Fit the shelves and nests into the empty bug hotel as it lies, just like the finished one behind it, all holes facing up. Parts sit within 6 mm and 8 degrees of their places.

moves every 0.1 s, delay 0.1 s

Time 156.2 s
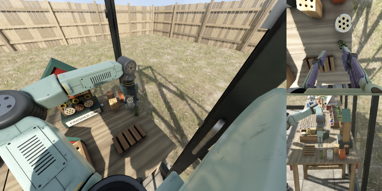C540 R483605355500600500584500554047e420548290

R506509507501498500500e503509509
Re500503502
hold
hold
hold
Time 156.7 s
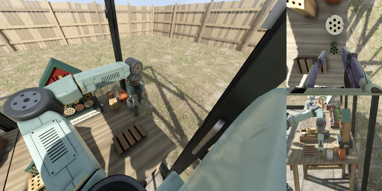C540 R487608360499600500581500558047e423552297

R500500500
R500505500
R500515500
R500520500
R501520500
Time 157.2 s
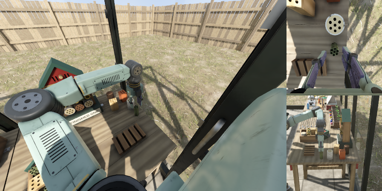C540 R487613360499600500581500558047e422554297

R500515500500500500480
R500508500
hold
R500501500
hold
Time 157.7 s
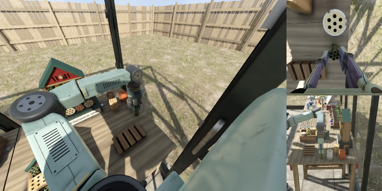C540 R487618360499600500581500558031e422556297

hold
R500500500500500500495
hold
hold
R500488500
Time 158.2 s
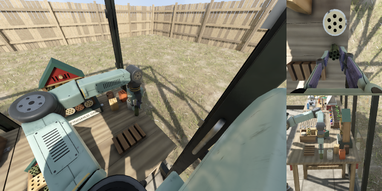C540 R487618360500600500581500558030e422556297

R500474500
R499464499
R497460497
R492460493499501500500
R487463488499502500500
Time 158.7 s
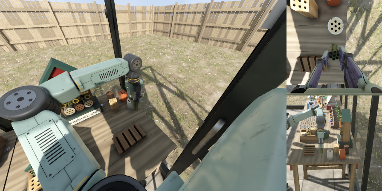C540 R486601359500600501582500558030e423550295

R478468480500508500500
R469473471500515500500
R461484465499520500500e474509462
R456493461499523500500e471518457
R455499459499525500500e475511449
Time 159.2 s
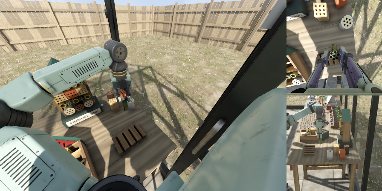C540 R471587344500600501593500537030e414546280

R454501458499528500500e479505441
R456501459499528500500e486502442
R456501460499528500500e490502440
R454501459499529501500e495500437
R454500458499529500500e501499436
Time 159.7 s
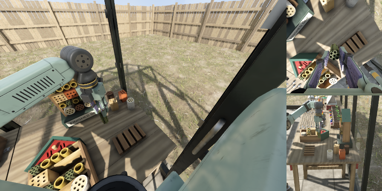C540 R446587322501600501599500486030e404551249

R455500459499527500500e507497439
R457500460500524500500e512496442
R458501461500521500500e512502448
R463503466500517501500e513501457
R473509477499511501500e509503471
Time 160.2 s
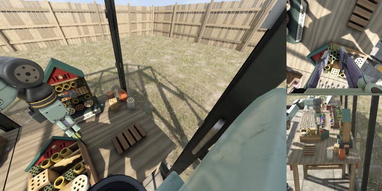C540 R423588300501600501583499444030e408551216

R486514488499505501500e503508485
R495511496499502500500e500506495
R499504499500501500500
hold
hold
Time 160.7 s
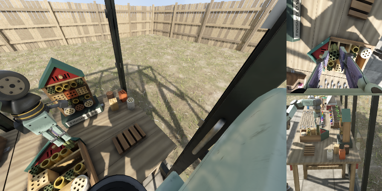C540 R417592295501600500578500437030e410553208

R500502501
R501504501
R501504501
R500504501
R500508500
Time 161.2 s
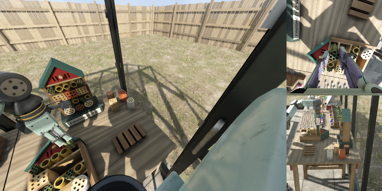C540 R418593295500600500578500437030e410553208

R500512500
R500510500
R500505500
hold
hold
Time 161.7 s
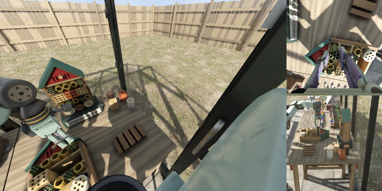C540 R418597295501600500578500437030e410556207

R499500499
hold
hold
hold
R500507500
R500515500
